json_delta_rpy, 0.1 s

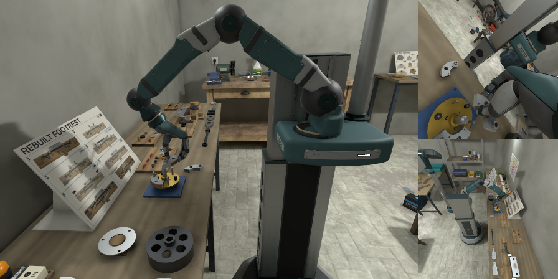R 44 -457 123, 13 -3 -99, -15 99 -5, 22, tips 14 15 126, 20 53 125, 4 52 124. Base. Camera 794 -276 508, -92 -8 -39, -7 100 -4

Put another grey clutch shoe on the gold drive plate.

{"arm": {"position": {"x": -2.5, "y": -0.7, "z": -11.6}, "grip": 0.07}}
